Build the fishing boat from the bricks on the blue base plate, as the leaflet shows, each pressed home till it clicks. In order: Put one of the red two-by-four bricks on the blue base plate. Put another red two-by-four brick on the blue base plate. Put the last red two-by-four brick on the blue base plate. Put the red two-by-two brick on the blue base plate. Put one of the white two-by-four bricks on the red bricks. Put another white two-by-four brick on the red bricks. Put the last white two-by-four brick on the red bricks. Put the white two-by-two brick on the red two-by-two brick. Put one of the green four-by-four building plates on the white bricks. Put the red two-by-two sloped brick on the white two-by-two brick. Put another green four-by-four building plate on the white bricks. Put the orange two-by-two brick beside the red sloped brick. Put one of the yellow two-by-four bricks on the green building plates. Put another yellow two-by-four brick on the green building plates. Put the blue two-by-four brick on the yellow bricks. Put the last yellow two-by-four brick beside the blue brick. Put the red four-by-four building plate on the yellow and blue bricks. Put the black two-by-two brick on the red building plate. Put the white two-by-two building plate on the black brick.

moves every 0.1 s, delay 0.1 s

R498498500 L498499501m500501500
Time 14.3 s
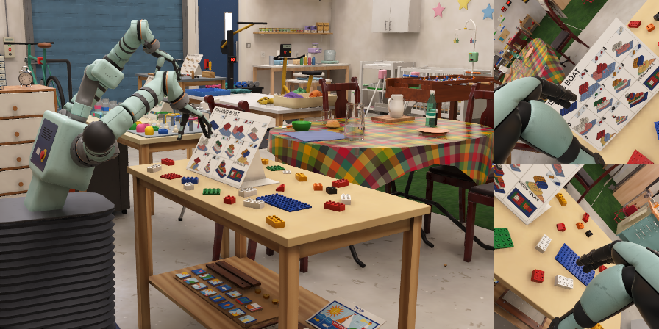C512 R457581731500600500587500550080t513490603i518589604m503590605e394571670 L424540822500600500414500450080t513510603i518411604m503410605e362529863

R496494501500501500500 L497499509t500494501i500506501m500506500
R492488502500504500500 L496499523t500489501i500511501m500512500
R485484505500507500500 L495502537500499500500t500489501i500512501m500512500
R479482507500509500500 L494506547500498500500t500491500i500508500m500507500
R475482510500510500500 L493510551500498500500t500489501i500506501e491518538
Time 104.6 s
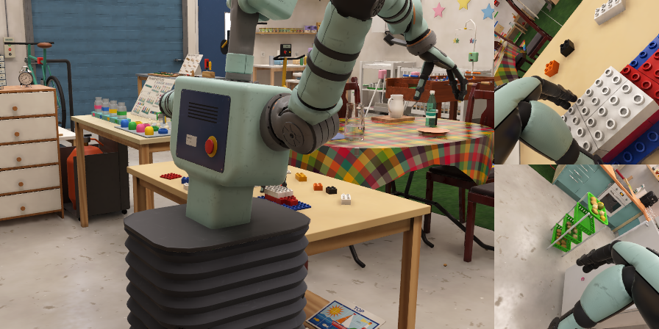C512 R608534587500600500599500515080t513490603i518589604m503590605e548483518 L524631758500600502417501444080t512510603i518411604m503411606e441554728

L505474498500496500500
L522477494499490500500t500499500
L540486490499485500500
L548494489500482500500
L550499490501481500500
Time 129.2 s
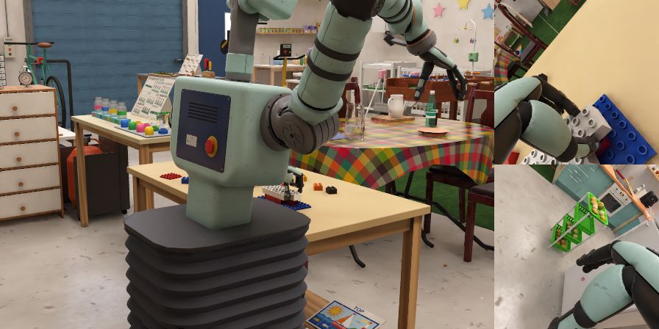C512 R608534587500600500599500515080t513490603i518589604m503590605e548483518 L540631735501600500417501445016t514481604i513443605m505462553e448567727

L499501499
hold
hold
L499502500t502471489i504528488
L499505500t504464484i506535483
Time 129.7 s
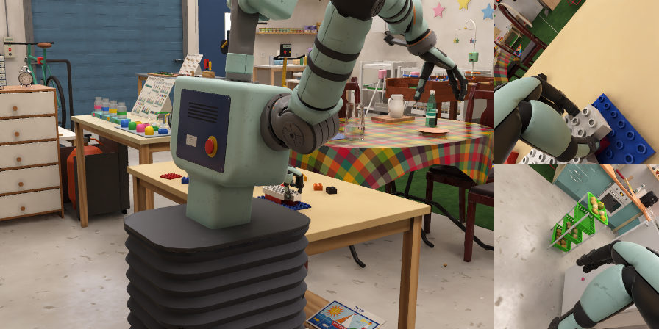C512 R608534587500600500599500515080t513490603i518589604m503590605e548483518 L540631735501600500416501445016t514481604i513443605m505462553e448567727

L499505500t504463483i506535482
L499504499t504463483
Li507536482
L499504500
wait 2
Lt502480494i504520494
L499503500t500501500i500501500
L499502500i500499500
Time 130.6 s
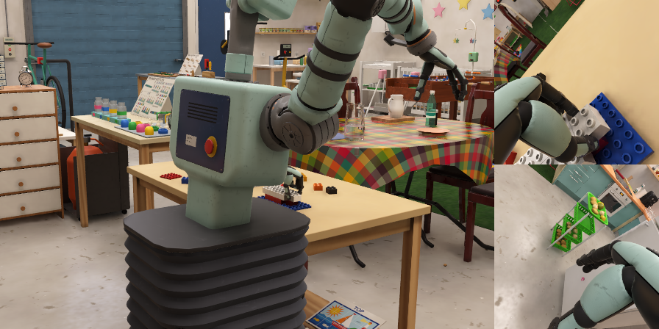C512 R608534586500600500599500515080t513490603i518589604m503590605e548483518 L540632735502600500416501445015t513480604i513442605m505462553e448568727

L500501500t500501500i499499500
L499499500t500501500i500499500
L499497499t500502500i500498500
L499496499t500508500i500492500m500501503
L499494499t500512500i500486500m500501506
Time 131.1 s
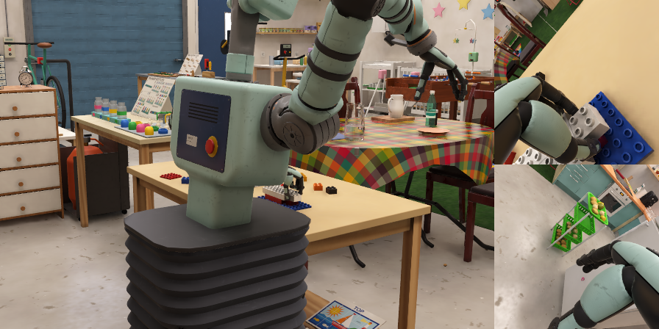C512 R608534587500600500599500515080t513490603i518589604m503590605e548483518 L540632735501600500417501445019t513483604i512439606m505462553e448568727

L498485500t500515500i500483500m500502506
L495476503500499500500t500516500i500483500m500500505
L481477512500493500500t500514500i500488499m500500504
L466484521500487500500
L459490526500484501500
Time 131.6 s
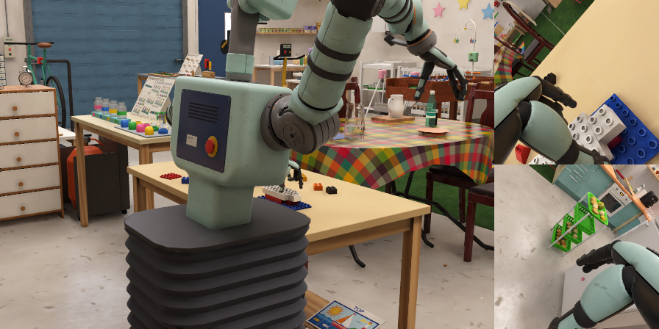C512 R608534587500600500599500515080t513490603i518589604m503590605e548483518 L536624738501600500419501441051t513504605i512417605m505464560e444561728

L457494528500482501500
L458497529500482500500
L458500529500482500500
L459502530500482501500
L459503530500483501500
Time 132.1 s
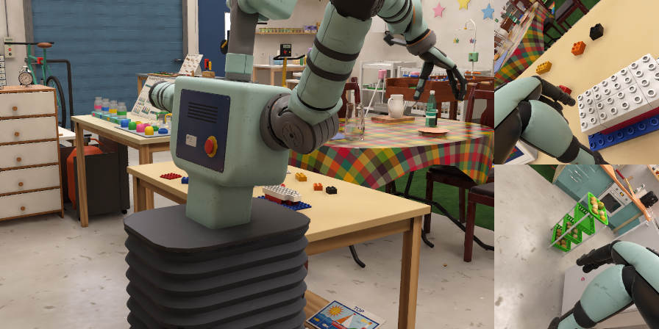C512 R608534587500600500599500515080t513490603i518589604m503590605e548483518 L515622752502600500440501420055t513507604i512415605m505464562e432545725

L459504529500483501500
L458505528501482501500
L457507527501482501500
L457507526500482501500
L457507524500482500500
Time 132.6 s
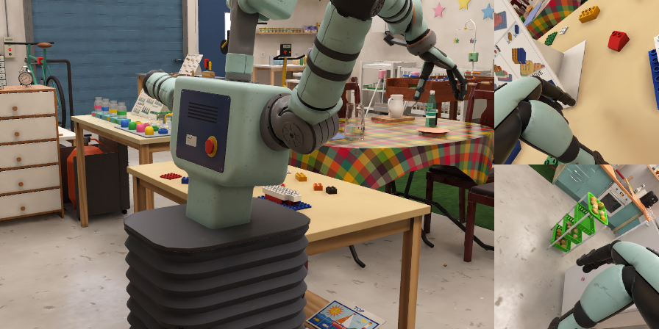C512 R608534587500600500599500515080t513490603i518589604m503590605e548483518 L490626770501600500473500404055t513507604i512415605m505464562e429537722

L458507522500483500500
L465506519501487501500
L473504514501491501500
L485502507
hold
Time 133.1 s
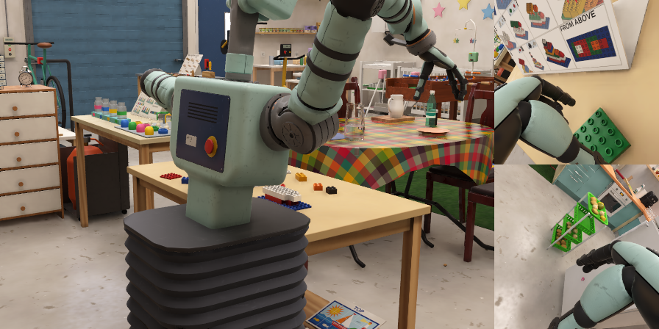C512 R608534587500600500599500515080t513490603i518589604m503590605e548483518 L471630781501600500499500400055t513507604i512415605m505464562e427537722

hold
hold
hold
L499505497500499500500
L498512496
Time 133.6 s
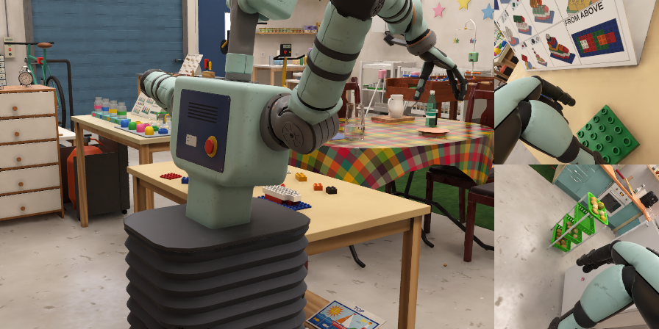C512 R608534587500600500599500515080t513490603i518589604m503590605e548483518 L468630783500600500501500400055t513507604i512415605m505464562e427537722

L498515497e499515501
L499514498e500514501
L500510499e500512501
L500507499
L500503498
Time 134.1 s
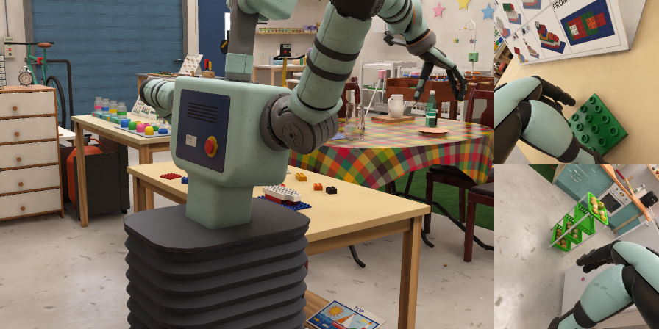C512 R608534587500600500599500515080t513490603i518589604m503590605e548483518 L467638782500600500502500400055t513507604i512415605m505464562e427544722

L499501499
hold
L500499499
Lt500499500i501500500
hold
Lt500496501i501503501
